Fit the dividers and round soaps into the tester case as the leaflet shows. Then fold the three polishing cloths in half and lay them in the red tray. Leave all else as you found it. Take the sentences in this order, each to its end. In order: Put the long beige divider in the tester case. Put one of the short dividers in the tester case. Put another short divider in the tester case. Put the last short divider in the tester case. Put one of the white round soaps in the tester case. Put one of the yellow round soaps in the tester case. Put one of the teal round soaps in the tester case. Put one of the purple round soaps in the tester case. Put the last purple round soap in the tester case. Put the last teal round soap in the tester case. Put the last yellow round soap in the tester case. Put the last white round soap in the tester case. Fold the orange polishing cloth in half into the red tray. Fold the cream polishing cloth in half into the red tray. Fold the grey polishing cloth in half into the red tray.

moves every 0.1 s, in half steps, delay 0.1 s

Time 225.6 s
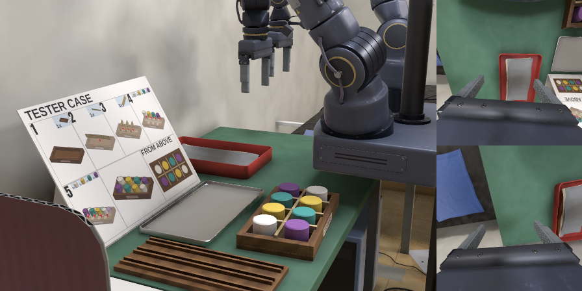C516 R547566665499600499450499413108e608461649 L525566603500600500450500413110e524468536

hold
hold
hold
hold
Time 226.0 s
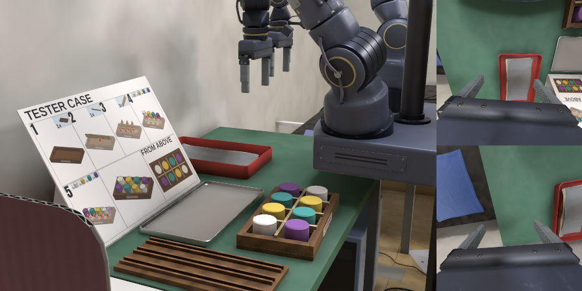C516 R547566665499600499450499413108e608461649 L525566603500600500450500413110e524468536

done
